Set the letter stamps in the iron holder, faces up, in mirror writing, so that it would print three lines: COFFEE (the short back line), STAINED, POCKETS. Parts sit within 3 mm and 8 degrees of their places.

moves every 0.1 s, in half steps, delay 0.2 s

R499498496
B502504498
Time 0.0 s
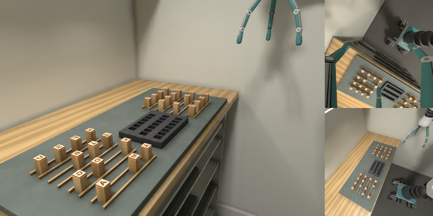C522 R586519446500600500459500409175t500404700i583548700m417548700e671462461

B509514495
B517528490
B524540485
R491492483 B528547482
B530548482
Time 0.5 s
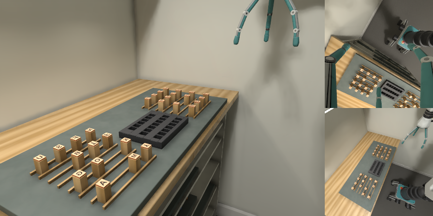C522 R579519442500600499457499410175t500404700i583548700m417548700e664461452

B527543484
R501498504 B521533487
B513519492
hold
hold
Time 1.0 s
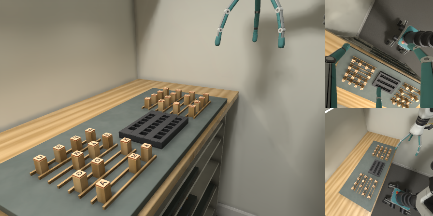C522 R563518427501600500452501412175t500404700i583548700m417548700e651462436

hold
hold
hold
hold
hold
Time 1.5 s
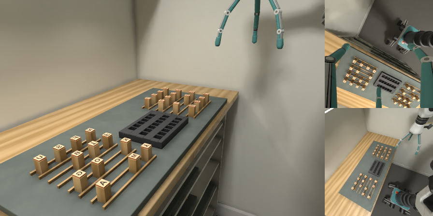C522 R565519430500600499452499412175t500404700i583548700m417548700e652462437

hold
hold
hold
R499500496t500504500i497498500m503498500
R499502496t500509500i492495500m508495500
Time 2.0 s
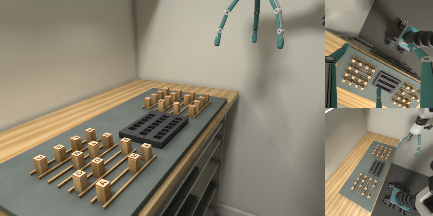C522 R564519429500600500452500412175t500404700i583548700m417548700e651462436

Rt500512500i490494500m510494500
Rt500511500i490495500m510495500
Rt500511500i490495500m510495500
R499498496t500511500i491495500m509495500
Rt500511500i491494500m509494500
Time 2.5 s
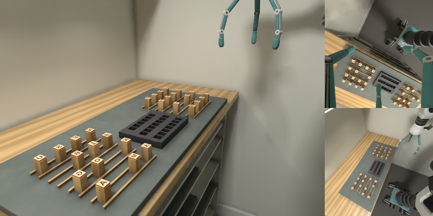C522 R564519429500600500452500412141t500423700i566539700m434539700e651462436

Rt500511500i491494500m509494500
Rt500511500i491494500m510494500
Rt500511500i490495500m510495500
R499496494t500511500i490495500m510495500
R499496492t500511500i490495500m510494500
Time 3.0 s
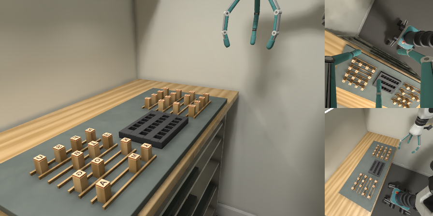C522 R564519429500600500452500412104t500442700i551529700m449529700e651462436

Rt500512500i490494500m510494500
Rt500512500i490494500m510494500
Rt500512500i490494500m510494500
Rt500512500i490494500m510494500
Rt500512500i489494500m511494500
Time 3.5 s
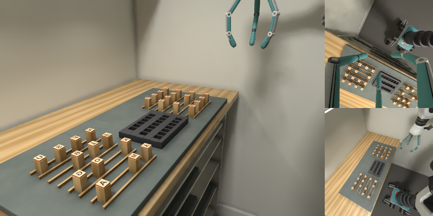C522 R564519428500600500452500412069t500460700i536521700m464521700e651462436

Rt500513500i489494500m511494500
Rt500506500i490494500m510494500
R500498498500496500500t500504500i495497500m505497500
R498498500500492500500t500503499i498498499m502499499
R496502503498486502500t500508498i493496498m507496498e505518505
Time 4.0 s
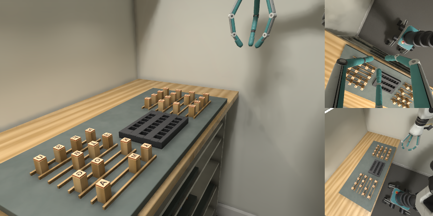C522 R564519428500600500453500412035t500476700i521512700m479512700e651462436

R495504507499480504500t500501500i499499500m501499500
R495506509497472505500t500498501e507528507
R494510511497466505500e506532511
R490512514497460507500m499501500e506534511
R489514516497454507500e504536513
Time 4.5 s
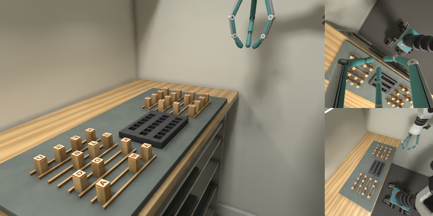C522 R563521430498600498467497406031t500478700i519511699m481511699e651466438

R487516519497446509500e504540513
R485520521497440509500e501542516
R483522521498436511500
R482524523500432510500
R479526522500428512500
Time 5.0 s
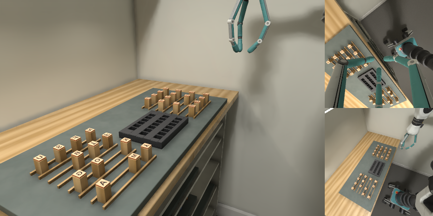C522 R560525435494600493506494400031t500478700i519511699m481511699e651474442

R475530523500422512500e491546520
R473532521502418514500e491546518
R471534521502416514500e485546521
R469534520505414515500e483544519
R467534518505412515500e479540520
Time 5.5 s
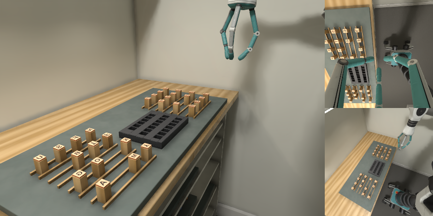C522 R555532440490599488559497420031t500478700i519511699m481511699e648484447

R466536516507410515500e479534518
R464536514509410515500e475532519
R464536512509410515500e473530519
R461536511509410515500e471528519
R461534511509412515500e471522517
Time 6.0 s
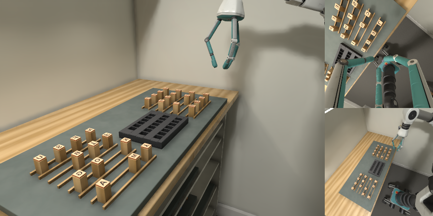C522 R548540443488598485596507472031t500478700i519511699m481511699e642493452

R463532508510414512500e469522518
R465530508510418512500
R467528506510420510500
R466526504510424510500
R468524504510430508500e472510513
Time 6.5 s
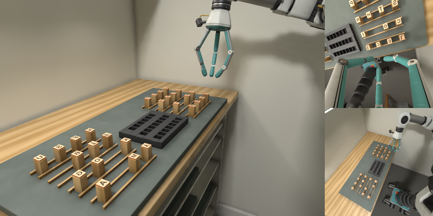C522 R540547446489598483593516534031t500478700i519511699m481511699e634498456

R472520503510436508500e475504510
R476518502509442507500e477502510
R478516502507448507500e481502507
R480514501507454505500e481502507
R484510501505462503500e487502506
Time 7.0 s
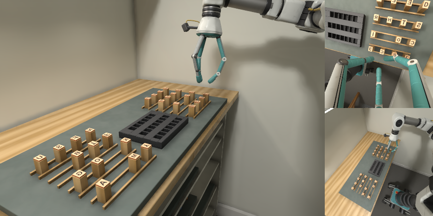C522 R534552447491598485566517573031t500478700i519511699m481511699e627500459

R488506500505470503500e489500504
R490504500504478501500e492500503
R494500499502486502500
hold
hold
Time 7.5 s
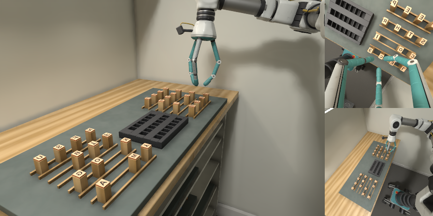C522 R531554448493599486548516586031t500478700i519511699m481511699e623500460

hold
R499510496
R499522494
R499544494
R499556494
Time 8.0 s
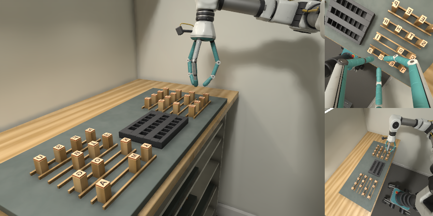C522 R531557448493599486547516587031t500478700i519511699m481511699e623501460

R501556496
R501546496
R499536494
R498530490
R496526489
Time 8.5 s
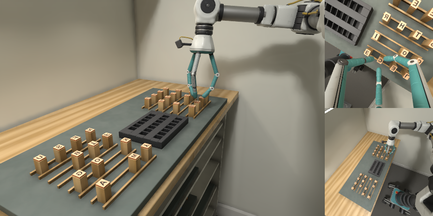C522 R531567448493599486547516587031t500478700i519511699m481511699e625502460

R496524489t500503500i497499500m502499500
R496518490t500509500i493496500m507496500
R499512492t500511500i490494500m510494500
Rt500503499i496498499m503498499
Rt500501498i494498497m506498497
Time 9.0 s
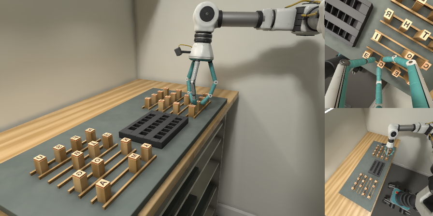C522 R530572446493599486547516587017t500488700i515507700m485507700e624503460

hold
hold
Ri494499498
R500494498
R500478498
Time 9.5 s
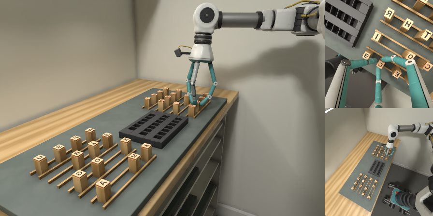C522 R530572446493599486547516587017t500488698i515506699m485507699e624503460

R497458496
R490434492
R477420486
R444430471
R414450458e404504523
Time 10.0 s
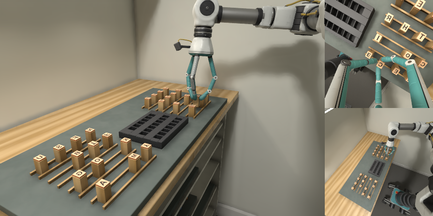C522 R528562445492599486547516587016t500488698i514506698m485507699e622502460

R391474446
R383486443
R382494439
R384496441
R393500445
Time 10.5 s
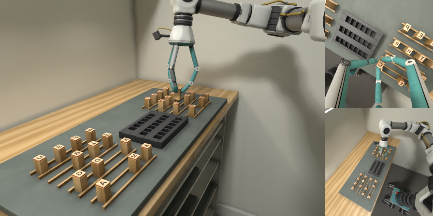C522 R507557436493599486547516587016t500488698i514506698m486507698e597504464

R411504455
R442504469
R471504483
hold
hold
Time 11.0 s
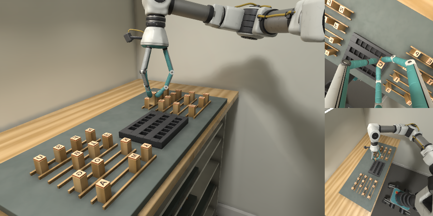C522 R490558428493599486548516587015t500488698i513506698m486507698e578506463

hold
hold
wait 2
R502512498498502500500
R504526497494502499500
R504538499494502499500
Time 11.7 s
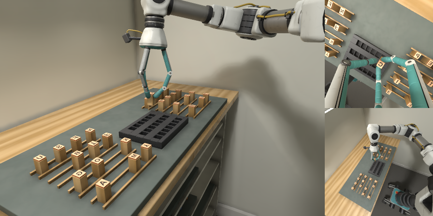C522 R490560427492599485548517586015t500488698i513506698m486507698e578506463

R502540500
R502534498
R501526496
R501518496
R500516498
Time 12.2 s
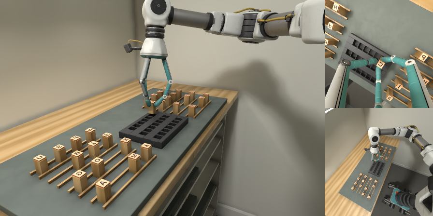C522 R490567428493598483548518586015t500488698i513506698m486507698e580509463

R500516498
R500518498
hold
R502506498
hold
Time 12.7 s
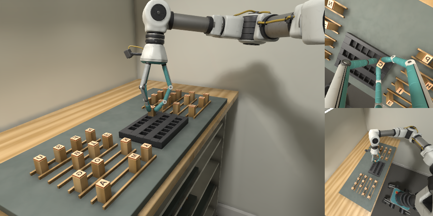C522 R490571428493598483548518586015t500488698i513506698m486507698e580511463

hold
hold
hold
hold
hold
Ri495500499m504499499
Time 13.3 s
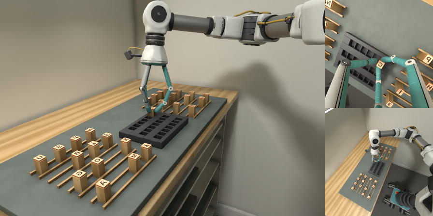C522 R490571428493598483548518586016t500488698i514506698m486507698e580511463

Rt500496501i498502500m501501500
Rt500492502i503504501m497503501
Rt500491502i504505501m496504501
Ri504504501m496504501
Ri502502500
Rm499501500
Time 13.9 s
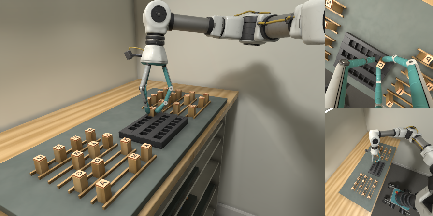C522 R490571428493598483548518586029t500479700i518510699m482510699e580511463

hold
R501490496
R501472496
R509454507
R530448533
R555456561
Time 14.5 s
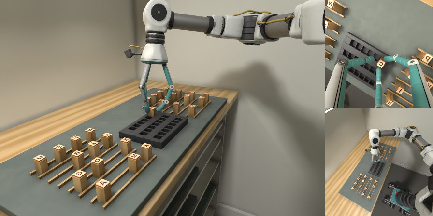C522 R491567428493598483548518586032t500478700i519511699m480511700e580510463

R578474584502500500500
R587486594
R590494598504498501500e608480500
R588496600
R588498600504498499500
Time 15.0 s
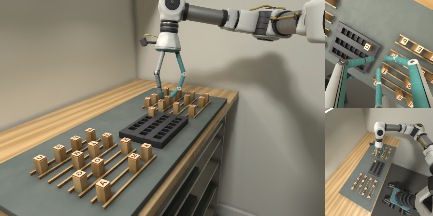C522 R507563447492598484548518586032t500478700i519511699m480511700e598506464

R585502595504498499500
R575510582
R558514563
R535514537
R517510515
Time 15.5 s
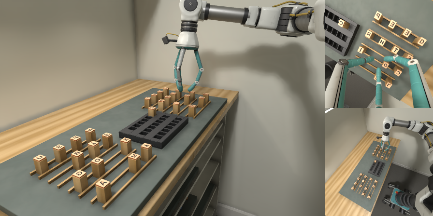C522 R523565465492599486547516587032t500478700i519511699m480511700e615504462

hold
hold
R499498496
hold
hold
R499512492
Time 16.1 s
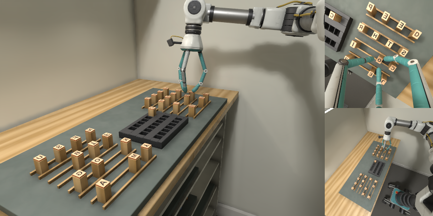C522 R524566466492599486547516587032t500478700i519511699m480511700e617504462

R496524487
R495532485
R494528487t500504500i498499500m503498500
R496518489t500510500i493496500m507496500
R499510492t500506500i490494500m510494500
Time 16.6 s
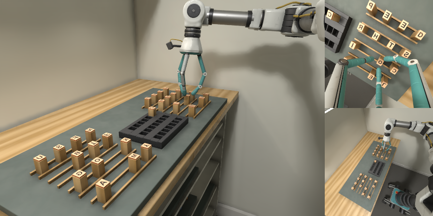C522 R523570465493599486547516587032t500478700i519511699m480511700e616505462

R499504494t500506500i496497500m505497500
R501502496t500503498i496499498m505498498
Rt500505498i493498497m507498497
Rm507498497
hold
